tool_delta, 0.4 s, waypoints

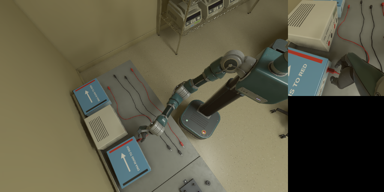R -72 1016 93, -27 75 -60, -43 47 77, 18, tips 14 25 124, 15 70 125, 6 44 67, -10 40 60, -22 40 54. Base. Camera 1077, -4 92 38, 100 5 0

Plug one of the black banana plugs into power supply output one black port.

R497493481500500500501t500499500i500499500m500500506r500500504l501499505 B500500500
